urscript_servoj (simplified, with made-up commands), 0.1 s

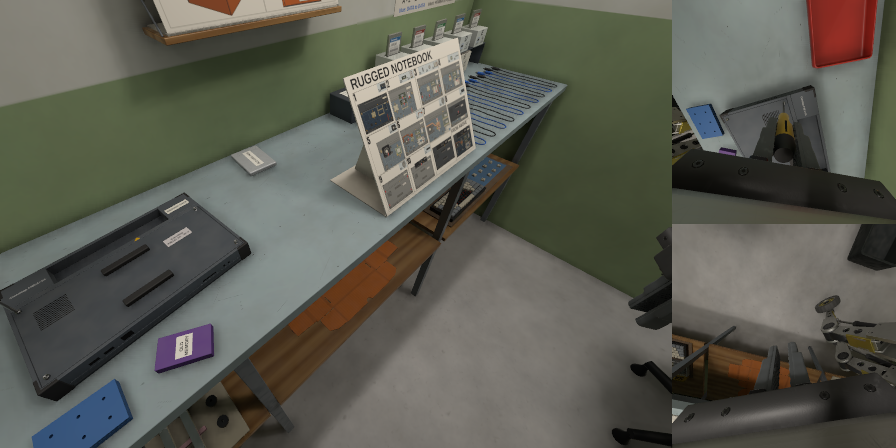R joints 79 103 -81 130 -89 87 -44, 270 -400 977, 0 0 -100, -95 31 -1, 13. L joints 48 96 -44 102 -85 93 116, 335 501 1017, 0 0 -100, 95 32 0, 21. Torso joints 433. Base. Camera 120 -2 1306, 69 -2 -72, -3 -100 0
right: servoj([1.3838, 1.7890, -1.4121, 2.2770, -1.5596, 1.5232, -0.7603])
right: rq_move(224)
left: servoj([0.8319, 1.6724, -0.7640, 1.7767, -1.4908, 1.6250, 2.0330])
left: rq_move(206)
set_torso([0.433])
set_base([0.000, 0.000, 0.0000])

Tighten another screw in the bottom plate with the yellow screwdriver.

left: servoj([0.8253, 1.6641, -0.7553, 1.7746, -1.4955, 1.6273, 1.6449])
left: rq_move(255)
